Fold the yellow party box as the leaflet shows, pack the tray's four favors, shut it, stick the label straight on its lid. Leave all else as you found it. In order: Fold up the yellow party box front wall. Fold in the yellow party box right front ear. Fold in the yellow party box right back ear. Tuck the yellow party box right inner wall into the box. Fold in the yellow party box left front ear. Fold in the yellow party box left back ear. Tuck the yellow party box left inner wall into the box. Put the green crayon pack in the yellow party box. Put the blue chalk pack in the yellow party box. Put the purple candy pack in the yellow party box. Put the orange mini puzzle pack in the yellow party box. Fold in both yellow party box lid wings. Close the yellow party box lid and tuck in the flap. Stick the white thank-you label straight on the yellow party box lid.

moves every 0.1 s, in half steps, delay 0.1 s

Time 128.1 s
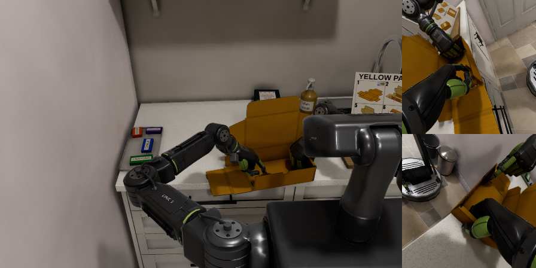C534 R592707490521597509409523466003t519537624i524556624m504554622r488551620l473557609e636653432 L536700471500600500404500473000t532422595i528390621m505460564r490463559l478463554e458654415

L480464514500492500500e490480495
L458436531500484500500e485466492
L432450537499486498500i501499500e480472486
L415484536499494498500i501501500
L404504535
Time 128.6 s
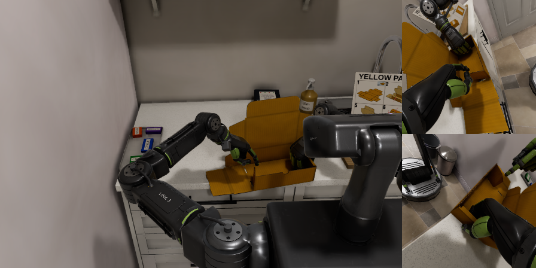C534 R592707490521597509409523466003t519537624i524556624m504554622r488551620l473557609e636653432 L526691476500600500406500465000t532422595i529388621m505460564r490463559l478463554e456649413

L405508537
L415514549500504500500
L429516561500506500500
L451518569501510502500
L465516570501512502500
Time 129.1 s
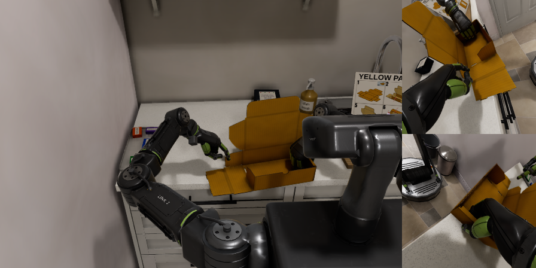C534 R592707490521597509409523466003t519537624i524556624m504554622r488551620l473557609e636653432 L503694489501600500405501467000t532422595i529390621m505460564r490463559l478463554e456651413

L477514559500510503500
L490506532
hold
hold
L500500500500500500500
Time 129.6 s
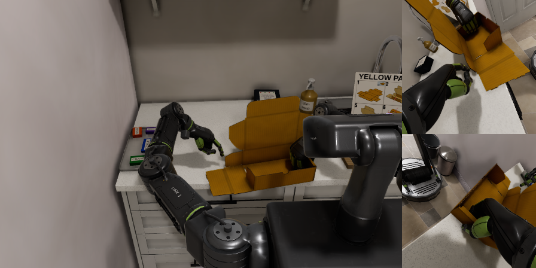C534 R592707490521597509409523466003t519537624i524556624m504554622r488551620l473557609e636653432 L499696499500600500404500473000t532422595i529390621m505460564r490463559l478463554e468651422

hold
L507504505
L520514512
L533526520
L537530521
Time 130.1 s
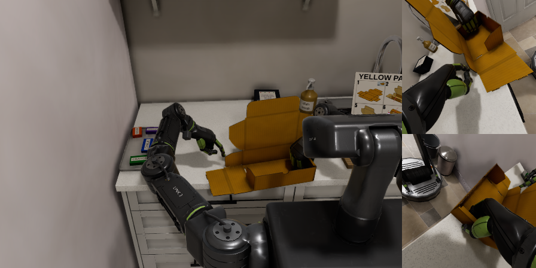C534 R592707490521597509409523466003t519537624i524556624m504554622r488551620l473557609e636653432 L502698500500600500404500473000t532422595i529390621m505460564r490463559l478463554e470652423

L530524511
L515512484e476506484
L507502462e443502464
L508498451
L518498453504496502500i500501501
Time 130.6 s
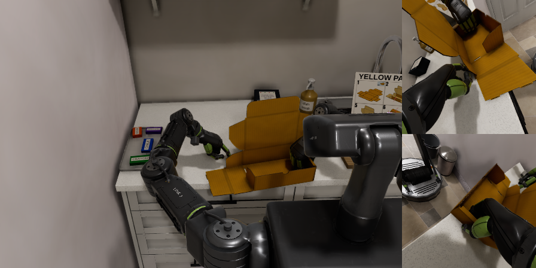C534 R592707490521597509409523466003t519537624i524556624m504554622r488551620l473557609e636653432 L507702496500600500404500473000t532422595i529389621m505460564r490463559l478463554e466654421

L526498457514488507500
L533498459522482507500
L540496463523480509500
L544496468525480510500
L547496475523482512500
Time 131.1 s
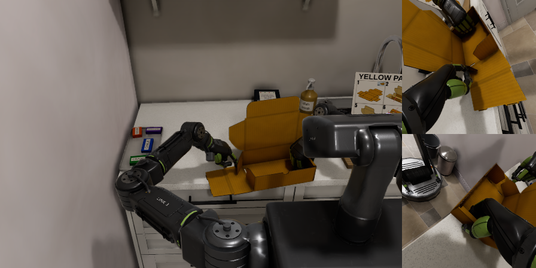C534 R592707490521597509409523466003t519537624i524556624m504554622r488551620l473557609e636653432 L514702487492599515409499459000t532422595i528391622m505460564r490463559l478463554e454654411

L548496482523482512500i501499499
L549494490523480512500
L547492497522480513500i501498499
L544492502520480514500i501497499
L541492507521478516500
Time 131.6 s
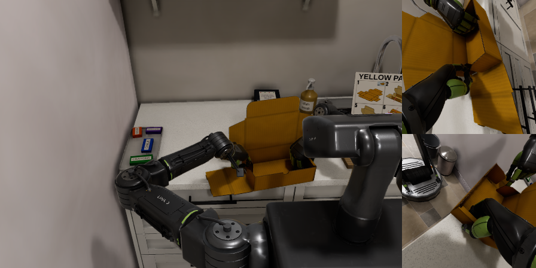C534 R592707490521597509409523466003t519537624i524556624m504554622r488551620l473557609e636653432 L525701484477592533417499444000t532422595i529392622m505460564r490463559l478463554e454652411

L537492513521478516500
L535492520519480516500e549504539
L532494528519482516500i500497499e551502538
L526494530515486514500i499497499e546500532
L514496520508492506500
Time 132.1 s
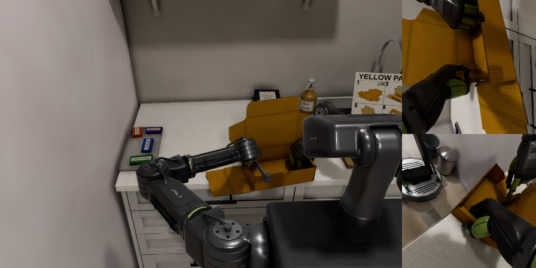C534 R592707490521597509409523466003t519537624i524556624m504554622r488551620l473557609e636653432 L534699489458580543429500430000t532422595i530390621m505460564r490463559l478463554e465654420

L502486496500500500500
L490454467496510495500
L481438447492518491500i499498499
L468458451487520485500
L459482461483520480500i500501500
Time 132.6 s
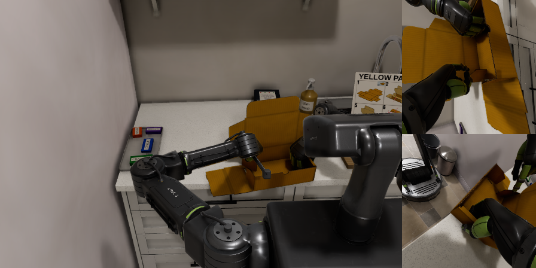C534 R592707490521597509409523466003t519537624i524556624m504554622r488551620l473557609e636653432 L533689482464582544424501435000t532422595i529388621m505460564r490463559l478463554e462650419

L453494469480522477500i500502501
L454498471482522476500
L454500474482520476500
L455500472482520476500
L454500474482520476500
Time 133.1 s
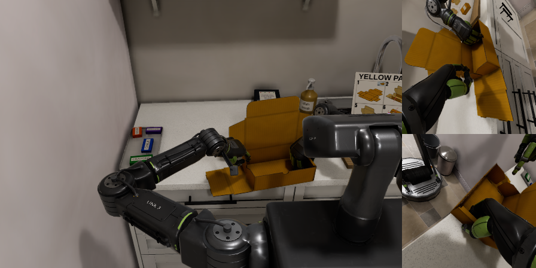C534 R592707490521597509409523466003t519537624i524556624m504554622r488551620l473557609e636653432 L520688473492594532413510451000t532422595i528390621m505460564r490463559l478463554e444648399

L449502475482520476500
L441508477485518473500
L428516480488516471500
L413524485492514470500
L405528487494514468500
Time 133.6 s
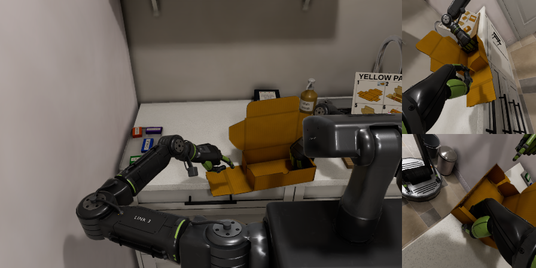C534 R592707490521597509409523466003t519537624i524556624m504554622r488551620l473557609e636653432 L505691467518596521411525462000t532422595i528390621m505460564r490463559l478463554e437650387

L403530488493514467500
L420524490497512471500e496510483
L459512495500506484500
L493500501
hold
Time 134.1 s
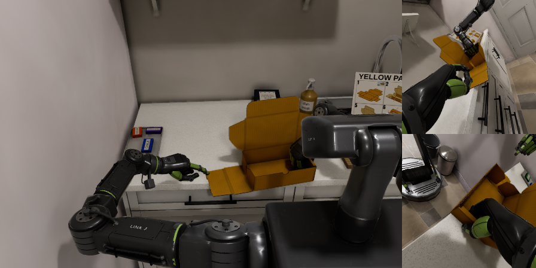C534 R592707490521597509409523466003t519537624i524556624m504554622r488551620l473557609e636653432 L486696464540590516416543468000t532422595i528390621m505460564r490463559l478463554e435653379

L504500502
hold
hold
L503502503
L505504503
hold
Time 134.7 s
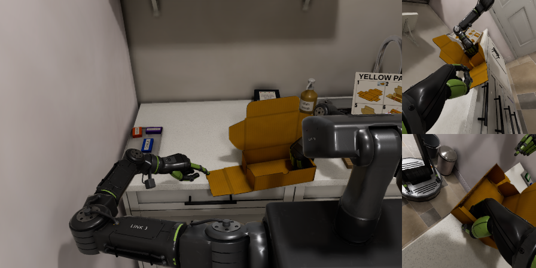C534 R592707490521597509409523466003t519537624i524556624m504554622r488551620l473557609e636653432 L487697465539591516415542468000t532422595i528390621m505460564r490463559l478463554e435653380

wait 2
Lt500502502m500500501
Lt499516516i498501501m500502512r500502504l501500501
Lt494543529i495503502m500490540r500504524l502505512
Lt489569529i494504503m499459557r498475557l500494540
Lt486572514i495504502m499436547r497440559l495460553
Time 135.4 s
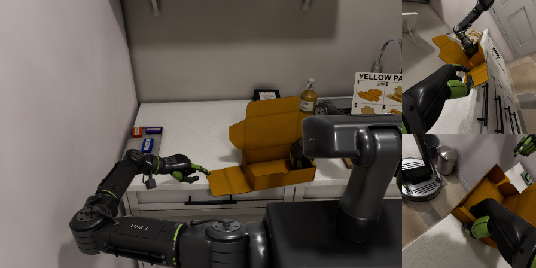C534 R592707490521597509409523466003t519537624i524556624m504554622r488551620l473557609e636653432 L487697465539591516415542468000t531437610i526391622m505462578r490466565l479464557e435654380

Lt488552501i497502501m499443523r498429537l493430535
Lt492528495l496442511
Lm500488499r500479497l496467493
Lr500493498l499489495
L502522496502502493500
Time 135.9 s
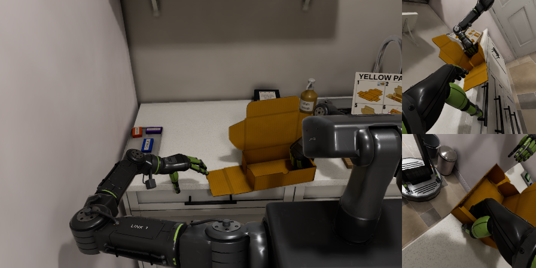C534 R592707490521597509409523466003t519537624i524556624m504554622r488551620l473557609e636653432 L487697465539591516415542468096t515511623i521394624m504396626r488396622l473401605e435654380

L503564485506502479500
L505598475509504471500
L503608473511504470500e516576491
L507598478511502470500e525588492
L514590485512502468500e537598500
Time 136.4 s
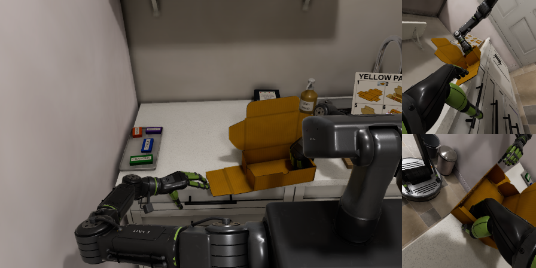C534 R592707490521597509409523466003t519537624i524556624m504554622r488551620l473557609e636653432 L488714460556581520424559473096t515512623i521394624m504394625r488393621l472396602e437664378

L522574495512502468500e549600508
L528562502511500467500e560596515
L541546507509500474500e560580515
L554528511505500485500e549562508
L549502511t500483501i500512501m500512500r500512500l500509505e526536496
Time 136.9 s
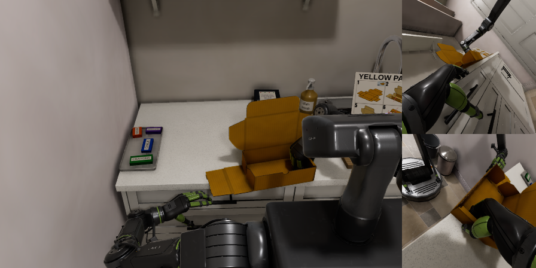C534 R592707490521597509409523466003t519537624i524556624m504554622r488551620l473557609e636653432 L495732459576559527444581481096t515512623i521394624m504394625r488393621l472396602e450688380

L526470506497500503500e496506480
L510448505497500508500t500485501i500514500m500512500r500512500l501509504e482488479
L505444506498504507500t500488500i500511500m500512500r500512500l501509503e485486492
L508446512498508504500t500493500i500512500m500512500r500512500l501508502e494488505
L510446515498510504500t500494500i500506500m500510500r500506500l500509502e498492513
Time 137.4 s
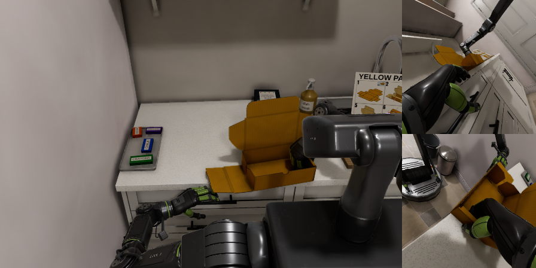C534 R592707490521597509409523466003t519537624i524556624m504554622r488551620l473557609e636653432 L502724460576560526443580481070t515494624i521410625m504408625r488408622l473407608e451691377

L513446515498510504500t500497500i500504500r500505500e502496514
L519448516498508504500t500496500m499500500e506498516
L524450516498508504500t500490499i500505500m499500500l500501500e507496520
L526450518498508507500t501484498i500508499m500503499
L528454518498508507500t500502500i500500501m500501500
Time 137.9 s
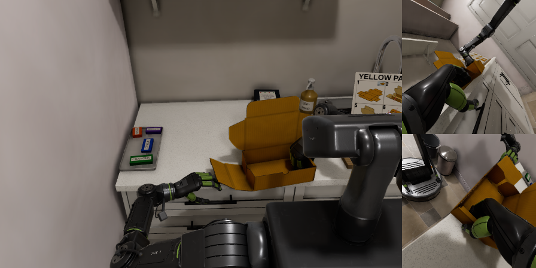C534 R592707490521597509409523466003t519537624i524556624m504554622r488551620l473557609e636653432 L505710464576563519439578485052t515485624i521419625m504418625r488418622l473416610e451689382

L533456517i500497500
L536458517498502504500m500498501
L536460517498502504500
L538464517t500502500
L544468518m499498500
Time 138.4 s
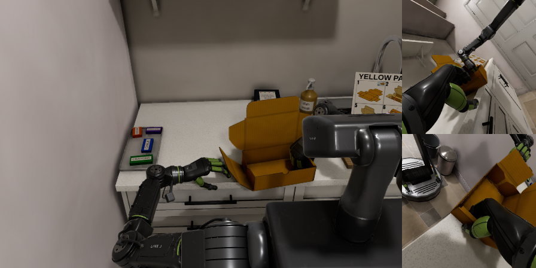C534 R592707490521597509409523466003t519537624i524556624m504554622r488551620l473557609e636653432 L513699467573566514435575487053t515487624i521419625m504420625r488418622l473416609e452686388

L547472518
L547472518
L547476518m500498500
L548478519e512494526
L540486516m500498500
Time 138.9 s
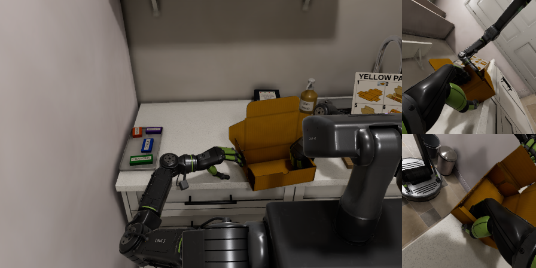C534 R592707490521597509409523466003t519537624i524556624m504554622r488551620l473557609e636653432 L525691472573566514435575487054t515488624i521419625m504419625r488418622l473416609e455686394

L519494507
hold
L501500502
hold
hold
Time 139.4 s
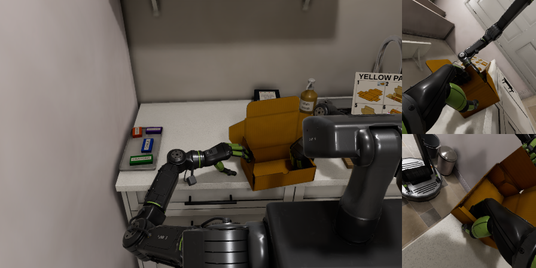C534 R592707490521597509409523466003t519537624i524556624m504554622r488551620l473557609e636653432 L530689473573566514435575487054t515488624i521419625m504418625r488418622l473416609e457685397

L519496510500500506500
L536494517498500510500m501500500
L545498519496500517500
L546504516494500524500
L543508510495500531500
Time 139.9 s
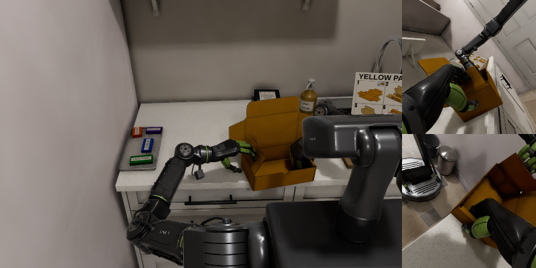C534 R592707490521597509409523466003t519537624i524556624m504554622r488551620l473557609e636653432 L536689476567573513428568486053t515488624i521421625m505419625r488418622l473416609e459684401

L539510509493500535500m499499500
L531510508493498535500i500498500
L525512508493498535500
L518512506493500535500m500498501
L515512505492500536500e517458535
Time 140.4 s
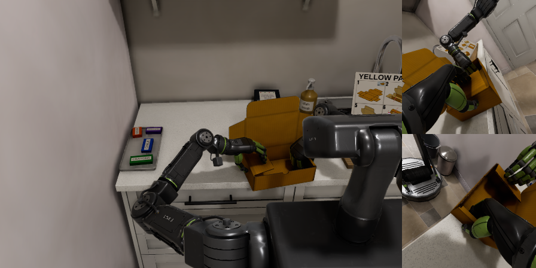C534 R592707490521597509409523466003t519537624i524556624m504554622r488551620l473557609e636653432 L543693478539592508410539482054t515488624i521418625m504419625r488418622l473416609e463673412

L511512507492500536500i500501500e519456534
L509514508493500535500
L507516505493500535500
L505516503493500535500
L504518502493500535500m499501500
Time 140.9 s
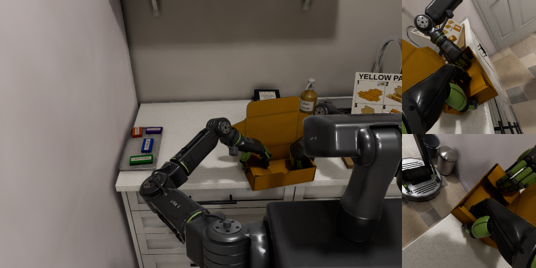C534 R592707490521597509409523466003t519537624i524556624m504554622r488551620l473557609e636653432 L544696479510599502402510481055t515488624i521419625m504418625r488418622l473416609e467665419

L503520500493500535500t500495500i500505500m500505500r500505500l500504500
L501520502493500532500
L500518503495500528500t500495500i500505500m500499500r500505500l500504500
L498520501496500520500t500496500i500500501m500497500r500505500l500504500
L498520501498500513500t500496500i500498500r500505500l500504500
